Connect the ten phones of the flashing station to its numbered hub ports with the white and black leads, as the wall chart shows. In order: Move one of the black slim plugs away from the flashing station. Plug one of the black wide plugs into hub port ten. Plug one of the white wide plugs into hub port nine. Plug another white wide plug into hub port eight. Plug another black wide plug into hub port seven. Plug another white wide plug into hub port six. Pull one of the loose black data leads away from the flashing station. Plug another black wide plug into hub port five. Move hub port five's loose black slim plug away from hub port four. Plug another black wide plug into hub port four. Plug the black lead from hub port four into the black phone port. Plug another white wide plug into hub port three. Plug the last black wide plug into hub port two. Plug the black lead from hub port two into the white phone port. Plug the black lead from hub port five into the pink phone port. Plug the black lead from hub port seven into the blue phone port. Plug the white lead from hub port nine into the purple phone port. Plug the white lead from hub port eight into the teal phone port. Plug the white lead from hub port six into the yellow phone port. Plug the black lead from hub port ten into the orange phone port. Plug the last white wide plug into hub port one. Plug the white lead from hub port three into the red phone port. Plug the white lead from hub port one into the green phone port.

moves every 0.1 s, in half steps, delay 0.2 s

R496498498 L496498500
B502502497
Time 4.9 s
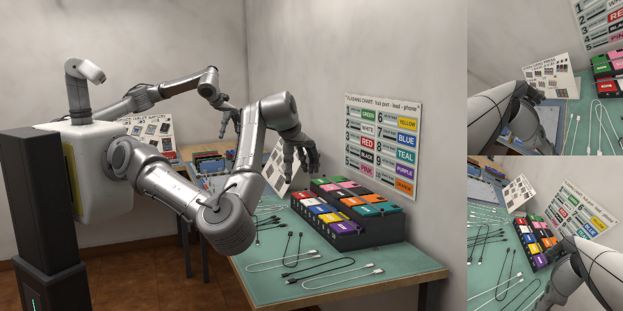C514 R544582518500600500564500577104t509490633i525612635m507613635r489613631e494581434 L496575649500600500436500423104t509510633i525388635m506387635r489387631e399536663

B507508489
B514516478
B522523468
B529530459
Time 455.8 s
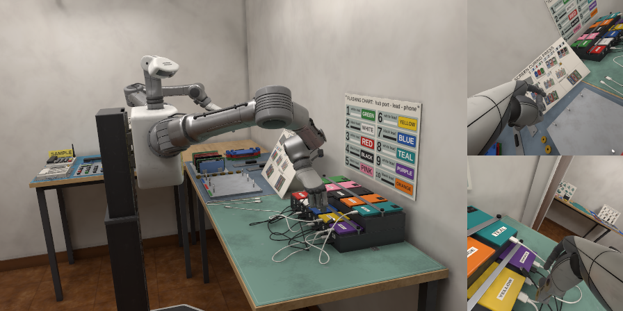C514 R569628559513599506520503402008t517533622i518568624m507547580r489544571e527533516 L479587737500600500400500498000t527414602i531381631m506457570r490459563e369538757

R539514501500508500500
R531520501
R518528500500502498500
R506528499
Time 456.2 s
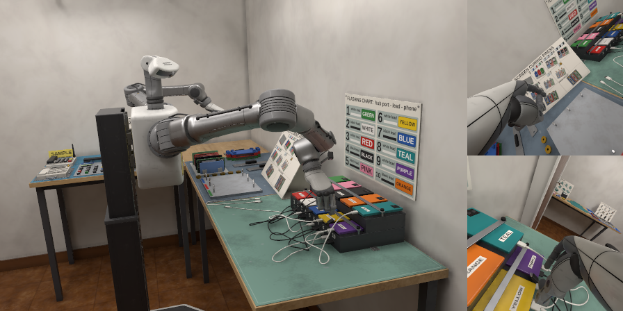C514 R577631560513599505514503401013t516531622i518571624m507547580r489544571e530536519 L479587737500600500400500498000t527414602i531381631m506457570r490459563e369538757

R500522498
R498520499e506506509
R498518499
R500512500
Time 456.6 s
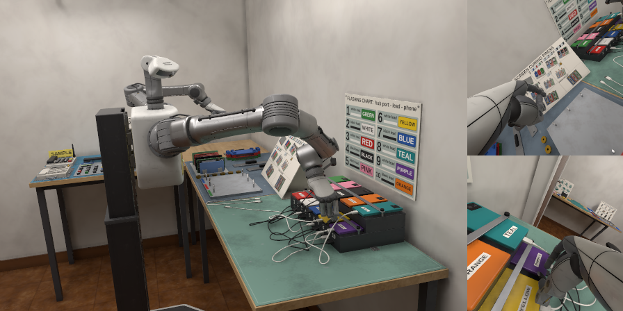C514 R578637560513599504514502401013t516531622i518571624m507547580r489544571e532540521 L479587737500600500400500498000t527414602i531381631m506457570r490459563e369538757

R500508498
R498504499
Ri500499500
R498500499
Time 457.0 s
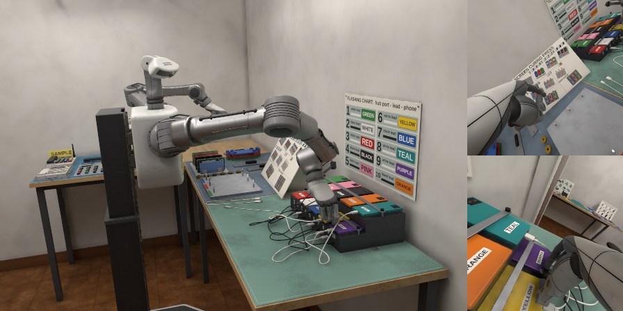C514 R579640560514599504514502401012t516531622i518571624m507547580r489544571e533541522 L479587737500600500400500498000t527414602i531381631m506457570r490459563e369538757

hold
Rt500502500i500498500
Rt501505500i501495500
R498500499t501505500
Rt501505500i501495500
Rt501505500i500495500
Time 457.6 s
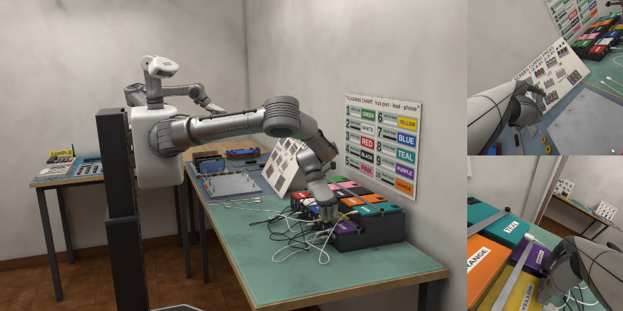C514 R578640560514599504514502401008t517533622i518567624m507547580r489544571e533541522 L479587737500600500400500498000t527414602i531381631m506457570r490459563e369538757

R498498499t501505500i500495500
Rt500502499i500499499
Rt501505498i501496498m500500499r500500499
Rt500507497i501493497m500500496r500500497
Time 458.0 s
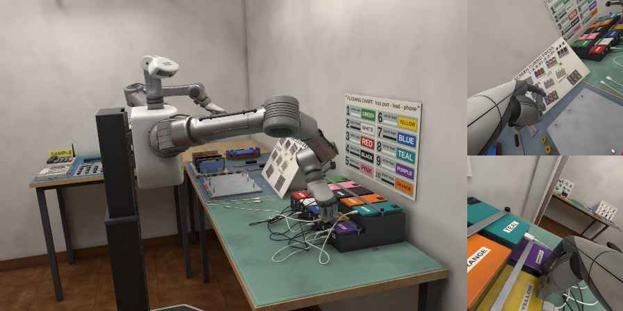C514 R578640560514599504514502401002t517537623i519564624m507547580r489544571e533541522 L479587737500600500400500498000t527414602i531381631m506457570r490459563e369538757

Rt501508497i501492497
Rt501508497m500500497r500500497
Rm500500497r500500497
Rt500507498i501494497m500500497r500500497
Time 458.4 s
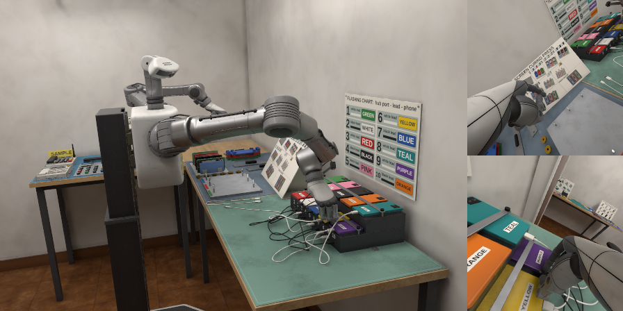C514 R578640560513599504514502401001t518538622i519563623m507548576r489544569e533541522 L479587737500600500400500498000t527414602i531381631m506457570r490459563e369538757

Rt500504499i500496499m500500497r500500497
Ri500497499m500500497r500501497
Rt500504499
Rt500504499m500500499r500501499
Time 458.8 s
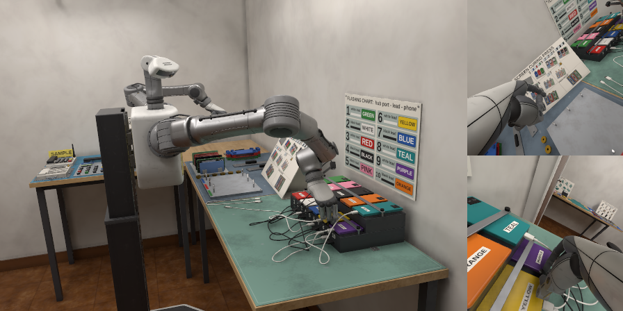C514 R578640560514599504514502401001t518538622i519563624m507548573r489544565e533541522 L479587737500600500400500498000t527414602i531381631m506457570r490459563e369538757

Rt500504499
hold
R498492499
R498484499
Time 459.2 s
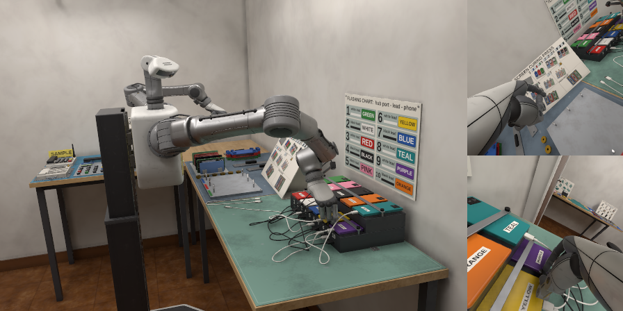C514 R578640560514599504514502401001t518538622i519563624m507548571r489545563e533541522 L479587737500600500400500498000t527414602i531381631m506457570r490459563e369538757

R494476499
R489474498
R485474499
R484476500
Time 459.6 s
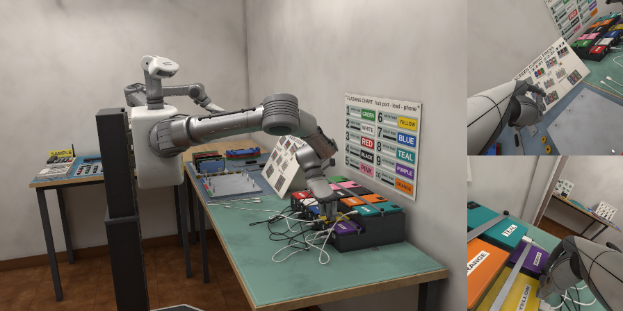C514 R577636560514599504514502401001t518538623i519563624m507548571r489545563e532539522 L479587737500600500400500498000t527414602i531381631m506457570r490459563e369538757

R487484499
hold
hold
hold
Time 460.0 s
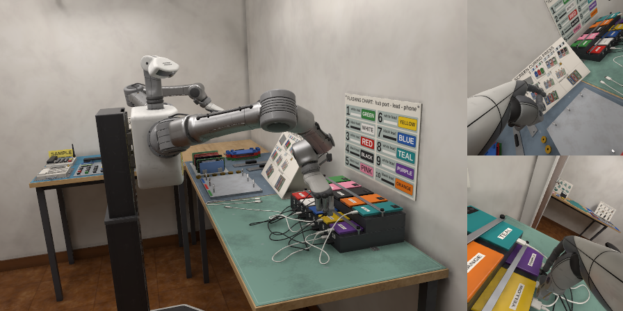C514 R575632560514599504514502401001t518538623i519563624m507548571r489545563e531537520 L479587737500600500400500498000t527414602i531381631m506457570r490459563e369538757

hold
R488492491500510500500
R473484482500520500500
R456474469500530500500
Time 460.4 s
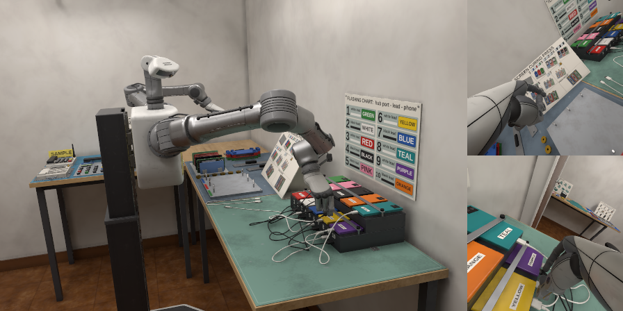C514 R575632560514599504513502401001t518538623i519563624m507548571r489545563e531537520 L479587737500600500400500498000t527414602i531381631m506457570r490459563e369538757

R441468460500542500500i501495498m500500501r500500501
R432470454500550500500t500505498i501495497m499500500r500501500
R429478451500554502500t500506498i501494497
R428492447500560502500t500506498e473500463
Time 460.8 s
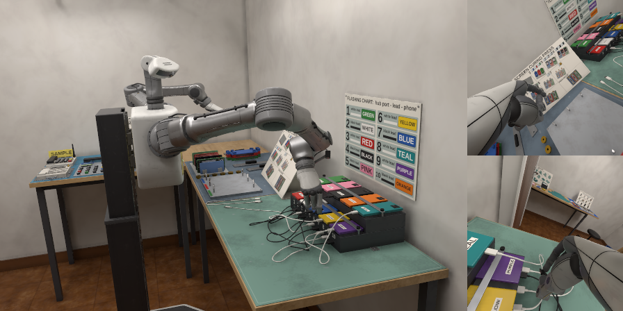C514 R565627553515599501487503401001t518538623i519563624m507548571r489545564e527535515 L479587737500600500400500498000t527414602i531381631m506457570r490459563e369538757

R427504445500564502500t500506498i501495498e470504460
R426512446500564502500t500506498m500500501r500499501e464508453
R426514446500564502500t500506498
R427518445500564502500t500506498
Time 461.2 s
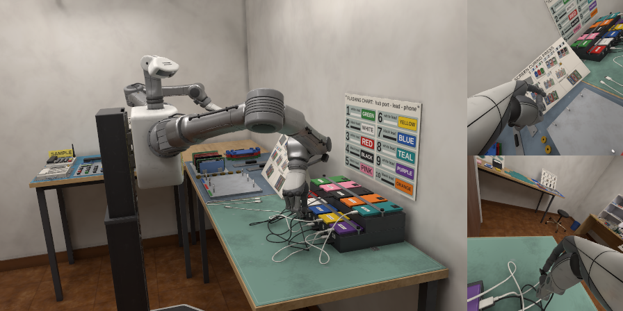C514 R549626541514599495445503416001t518538622i519563623m506548571r489546563e520534506 L479587737500600500400500498000t527414602i531381631m506457570r490459563e369538757

R430524449500562502500
R438534457500556502500
R447542465500548502500
R454546470500542502500
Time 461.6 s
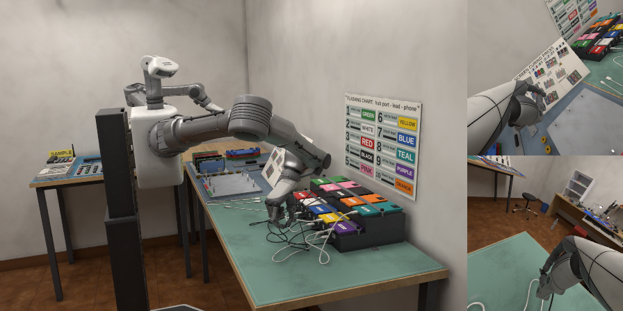C514 R534630530510599489414503450001t518538622i519563624m506547572r489545564e510537495 L479587737500600500400500498000t527414602i531381631m506457570r490459563e369538757

R459548473500540502500
R459550475500538500500
R461550474502536500500
R468546477502528500500
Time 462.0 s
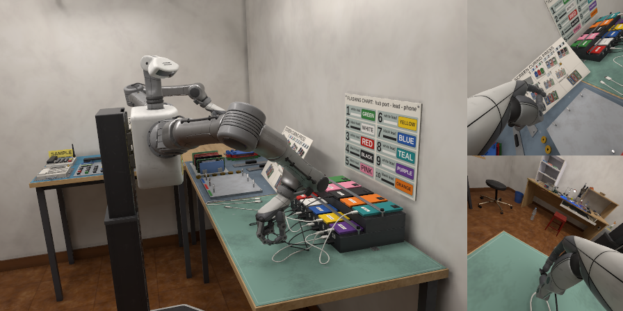C514 R524641524505599486402502480001t518538622i519563624m506547572r489545564e505541489 L479587737500600500400500498000t527414602i531381631m506457570r490459563e370538757

R477542479502520500500e495510495
R488536484502512500500
R495530487
R498522490500500500500
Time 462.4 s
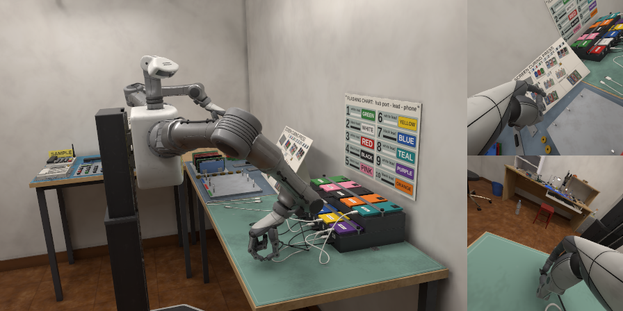C514 R518651519502599486400502499001t518538622i519563624m506547572r489545564e501544486 L479587737500600500400500498000t527414602i531381631m506457570r490459563e370538757

R499516494t500505499
R499512496t500504499i501496498
R499510496t500504499
R498506499t500504499
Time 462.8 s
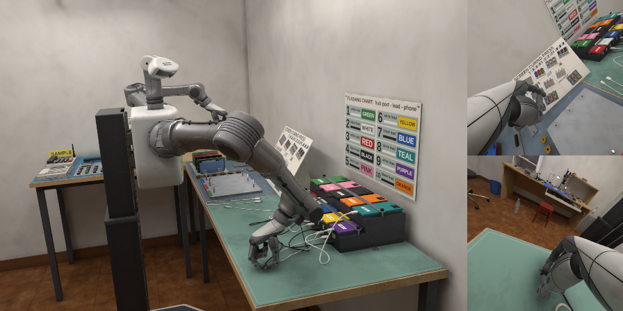C514 R518656517502599486400502500001t518538623i519563624m506547572r489545564e503546486 L479587737500600500400500498000t527414602i531381631m506457570r490459563e370538757

R498502500
hold
Rt500505498
Rt500506498m500500499r500500499
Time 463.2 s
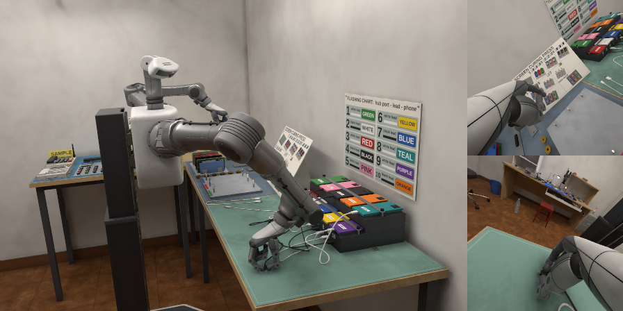C514 R518657517502599486400502500001t518538623i519563623m506548572r489545564e503547486 L479587737500600500400500498000t527414602i531381631m506457570r490459563e370538757

Rt500506498r500501499
Rt500504499
Rt500501500i500499500r500500501
Rt500499500i500501500m500500501
